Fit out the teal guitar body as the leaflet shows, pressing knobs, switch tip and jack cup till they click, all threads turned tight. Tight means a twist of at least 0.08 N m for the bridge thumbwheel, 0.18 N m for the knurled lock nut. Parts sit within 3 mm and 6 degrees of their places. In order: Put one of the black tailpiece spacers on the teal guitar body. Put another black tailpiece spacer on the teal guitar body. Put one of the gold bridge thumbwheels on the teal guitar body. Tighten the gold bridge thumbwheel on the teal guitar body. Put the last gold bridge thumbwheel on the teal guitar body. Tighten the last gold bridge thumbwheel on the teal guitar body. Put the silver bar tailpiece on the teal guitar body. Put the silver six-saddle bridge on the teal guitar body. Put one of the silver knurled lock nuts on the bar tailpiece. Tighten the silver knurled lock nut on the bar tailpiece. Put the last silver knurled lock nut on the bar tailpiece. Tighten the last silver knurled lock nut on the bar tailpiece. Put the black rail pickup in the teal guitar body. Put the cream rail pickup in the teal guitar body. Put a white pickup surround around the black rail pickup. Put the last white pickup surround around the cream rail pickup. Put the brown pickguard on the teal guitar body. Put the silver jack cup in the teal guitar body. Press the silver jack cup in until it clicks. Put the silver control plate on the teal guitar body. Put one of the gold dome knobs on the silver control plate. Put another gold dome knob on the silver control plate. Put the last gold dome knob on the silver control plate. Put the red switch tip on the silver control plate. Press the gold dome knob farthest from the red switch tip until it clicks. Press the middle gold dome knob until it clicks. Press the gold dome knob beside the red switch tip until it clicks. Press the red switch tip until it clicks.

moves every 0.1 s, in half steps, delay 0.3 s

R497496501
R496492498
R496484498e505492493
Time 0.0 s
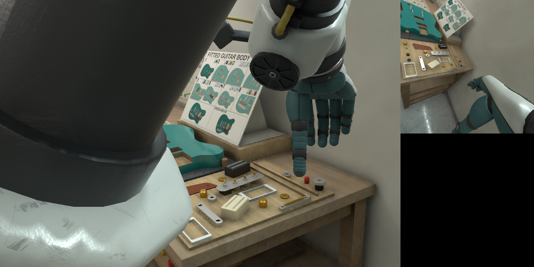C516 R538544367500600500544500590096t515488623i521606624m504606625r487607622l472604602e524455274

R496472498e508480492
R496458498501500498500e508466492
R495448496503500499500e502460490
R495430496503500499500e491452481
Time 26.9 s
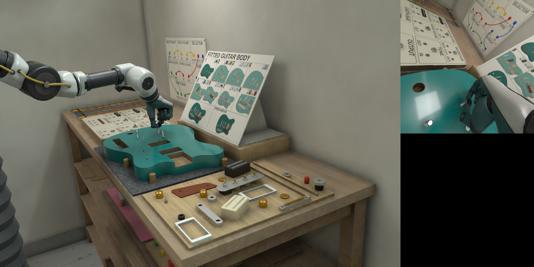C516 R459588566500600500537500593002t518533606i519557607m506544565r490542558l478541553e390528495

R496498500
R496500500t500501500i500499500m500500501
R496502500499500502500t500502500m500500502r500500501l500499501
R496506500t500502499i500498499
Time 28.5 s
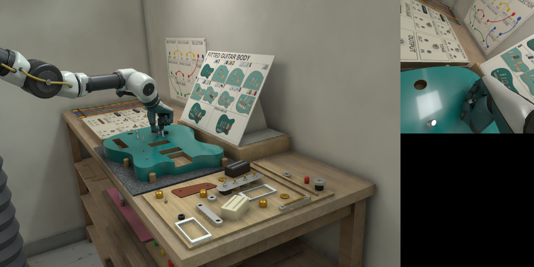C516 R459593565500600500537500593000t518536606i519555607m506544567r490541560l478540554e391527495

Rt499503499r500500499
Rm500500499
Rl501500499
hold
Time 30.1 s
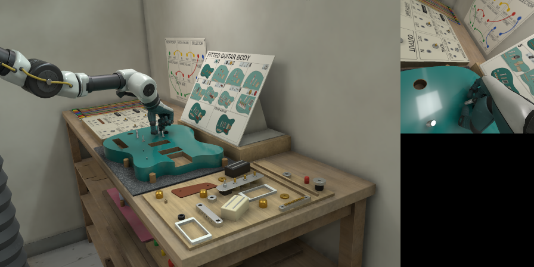C516 R459593566499600500537500593011t518527606i518564607m506543569r490541561l478540556e391527495

R506458496501516498500m500502502r500500502l501500501
R515470491499526497500m500501499
R520488489498534499500r500499501
R524500491500536500500r500499501l500499501
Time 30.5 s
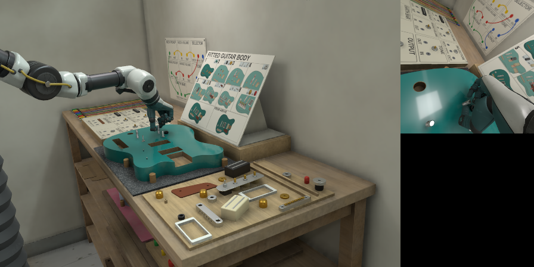C516 R459588565500600500540500592010t518528606i518565608m506543576r490542564l478540558e389529495

R521514492500534500500
R515518496501526498500
R505510498501514498500
R498500499
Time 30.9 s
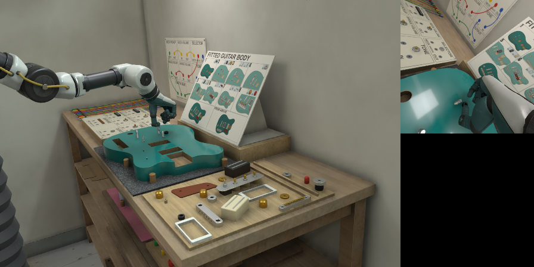C516 R464586564500600500558500582011t518528606i518565608m506544575r490541565l479540558e388529495

hold
hold
hold
hold
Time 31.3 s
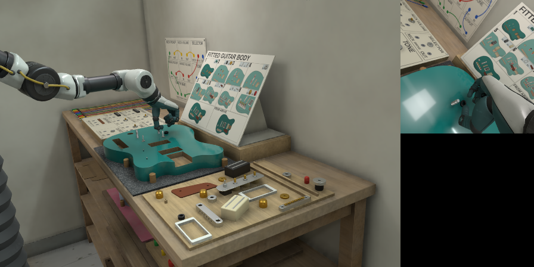C516 R466589563500600500567500574011t518528606i518565608m506544575r490540566l478539559e389529496

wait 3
R500508500498502499500
R500522500
R500524500
R498518499500500500500
R498508499
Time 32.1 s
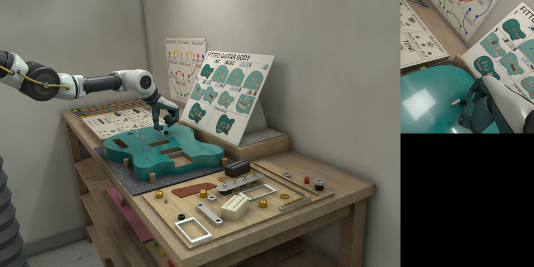C516 R466590563500600500567500574011t518528606i518565608m506544575r490540566l478539559e389528496

hold
hold
hold
hold
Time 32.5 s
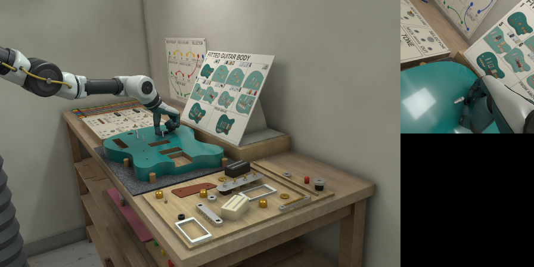C516 R466594563500600499567500574011t518528606i518565607m506544575r490540566l478539559e391526496

R496498500
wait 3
Rt500505500i500496501
hold
Ri501495500
Rt500502500i501495500
Rt500498500i500499500
Rt500500499i500498499m500500498r500500499l501500499
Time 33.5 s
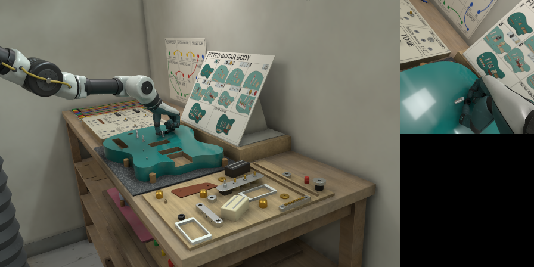C516 R466594563500600500568500574005t518532606i518562608m506544575r490540566l478539559e391526497

Rt500502498i500498498m500500497r500500497l501500497
Rt500504498i500496499m500500497
R498492499m500500497r500500497
R498480499m500500497r500500497l500501498
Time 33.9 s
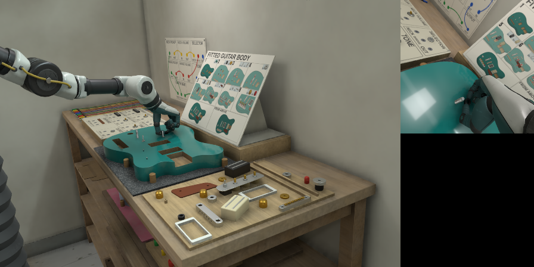C516 R466594563500600500568500574005t518531607i518560608m506544574r490540566l478539559e391526497

R493462501t500503499m500500497l500501498
R482444505t500502500m500500497r500500497l500501498
R472448509t500501500i500497499m500500497r500501498
R464468513m500500499
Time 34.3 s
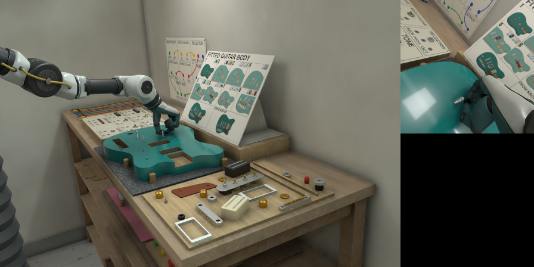C516 R466593563500600499568500574004t518533606i518560608m507544570r490540562l479539556e390527496

R468488508r500501500
R482496505l500500501
hold
R500496500
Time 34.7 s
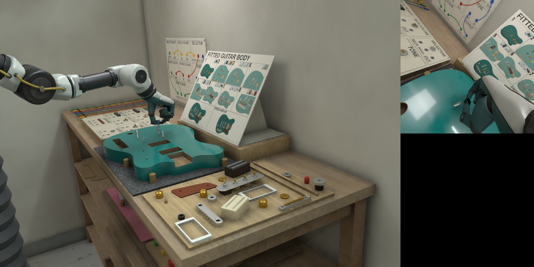C516 R462585564500600499568500574004t518533606i518560608m507544567r490541559l479540554e384531496

hold
hold
hold
hold
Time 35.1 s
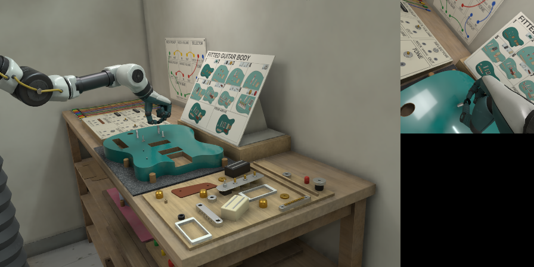C516 R460585565500600499568500574004t518533606i518560608m507544567r490541560l478540555e383532497

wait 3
R496498500
R496502500502500501500
R496506500
R497508501
R497508501
R497506501
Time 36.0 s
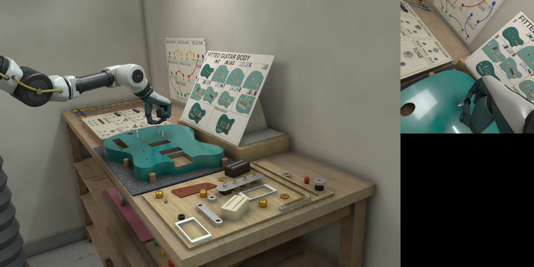C516 R460585565500600500568500574004t518533606i518560608m507544567r490541560l478540555e383532496

R496506498
R496506498
R497508501
R497506501
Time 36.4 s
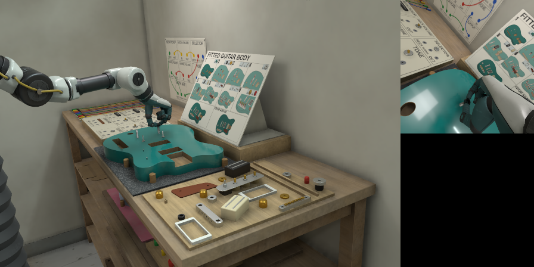C516 R460587565500600500568500574004t518533606i518559608m507544567r490541560l478540555e383532496

R497506501
R498506499
R498508499
R497508501
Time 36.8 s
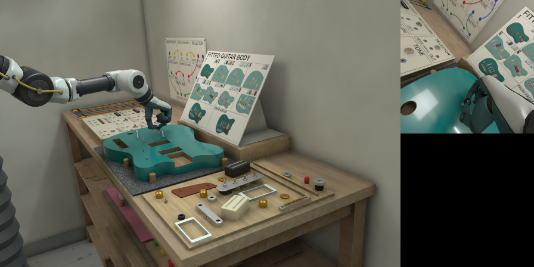C516 R459589565500600500567500574004t518533606i518559608m507544567r490541560l478540555e383532496

R497506501
R497506501
R498506499
R498506499
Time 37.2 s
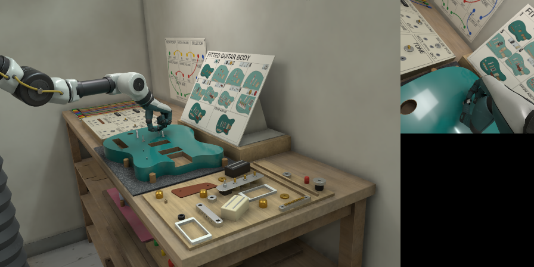C516 R459592565500600500567500574004t518533606i518559608m507544567r490541560l478540555e384532496

R497506501
R497506501
hold
R497496501
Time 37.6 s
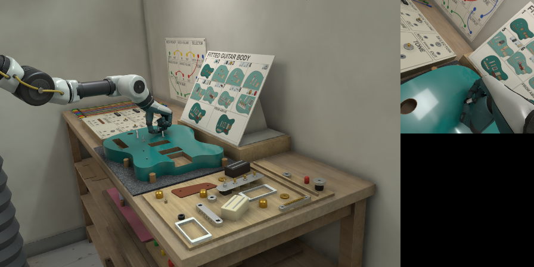C516 R459594565500600500568500574004t518533606i518559608m507544567r490541560l478540555e384531496

hold
hold
hold
hold
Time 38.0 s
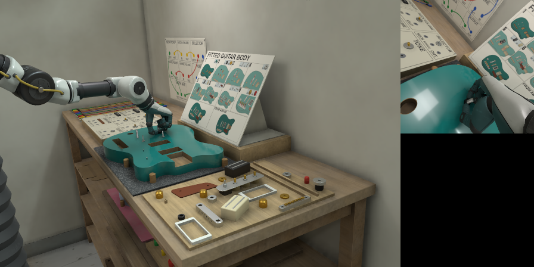C516 R460594565500600500568500574004t518533607i518559608m507544567r490541560l478540555e384531496

hold
Rt500502499
Rt500501499i500499499
Rt500499500i500501500
Rt500497500i500502500
Rt500495501i500504500
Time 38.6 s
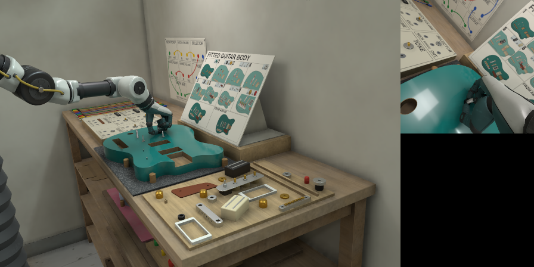C516 R460594565500600500568500574004t518532607i518559608m507544567r490541560l478540555e384531496

hold
R496498498t500499500
hold
hold
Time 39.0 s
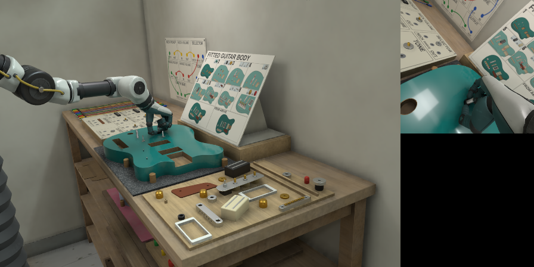C516 R460594565500600500568500574010t518528607i518563608m507544567r490541560l478540555e384531496

R496486498i499501500
R498466499
R505448489500502500500i499502500m500500502r500500502l500500501
R514440469498506499500t499500500i500501500m500500504r500499503l500500502
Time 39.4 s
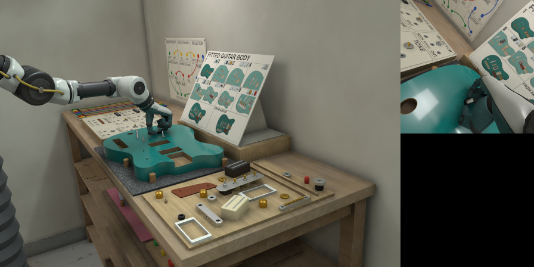C516 R459594565500600500568500574010t518529607i518564608m507544567r490541560l478540555e384532496

R528450440498514499500m500500505r500498503
R541466417500518500500m500500504r500499503l500500502
R545482404500520500500m500500503
R542488399500522500500r500500502l500500502
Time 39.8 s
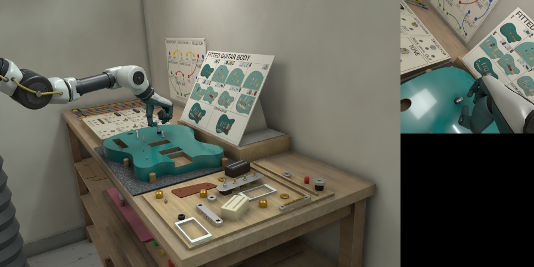C516 R462584561500600500570500572011t518529607i517565608m507544570r490541562l478540556e383533495

R538490399500520500500r500500502l501499502
R534490399500520500500
R530492397497520501500
R528494397497520501500
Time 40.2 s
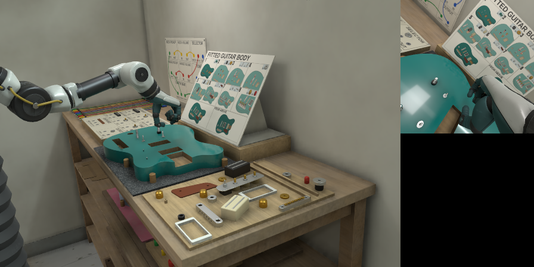C516 R471581541500600500580500560011t517529607i518565608m507544574r490540565l478540558e385540485

R526494396500518500500
R523494394500518500500
R518496394500518500500
R516496394500518500500
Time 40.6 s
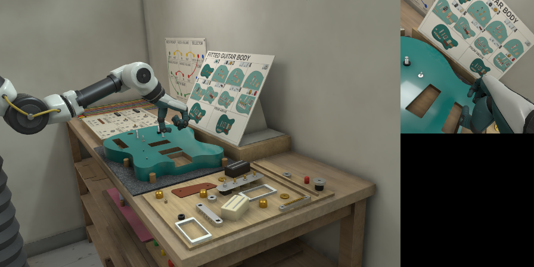C516 R479580519500600500588500548011t517529607i518565608m507544574r490540566l479539559e388545472

R514498393498516499500
R513498392498516499500
R508498392500516500500
R507500394500514500500
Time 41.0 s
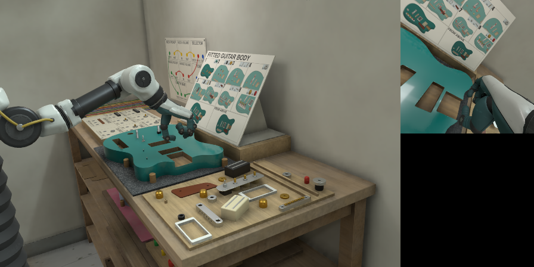C516 R483580496500600500593500537011t517529607i518565608m507544574r490540566l479539559e390549456

R505502393500514500500
R504502392500514500500
R500504391500512500500
R497508392500512500500
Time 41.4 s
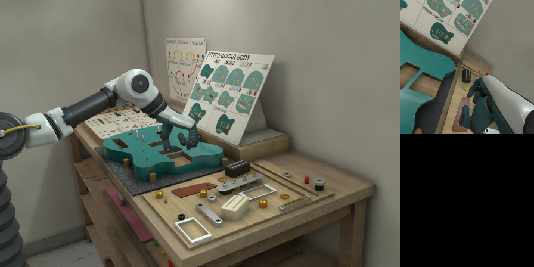C516 R486581471500600500597500525011t517529607i518565608m507544574r490540566l479539559e392549430

R496514395500510500500
R494522395498508499500
R492538405498506499500
R490556419500504500500
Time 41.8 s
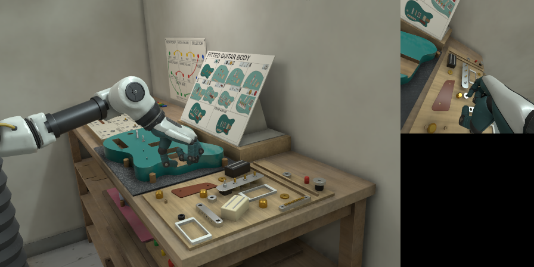C516 R486583451500600500598500517011t517529607i518565608m507544574r490540566l479539559e391544413

R491562446
R492560473
R496542494
R497518501
